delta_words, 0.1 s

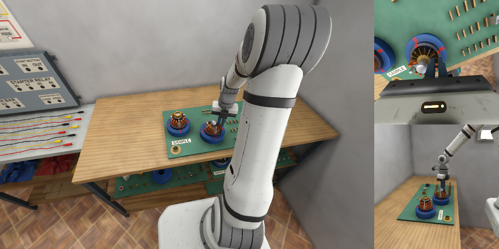R 169 572 522, -1 100 0, 98 0 -20, 7. Base. Camera 680, 0 74 67, 100 0 0

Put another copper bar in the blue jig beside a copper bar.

R right 0 open 15 B500500500
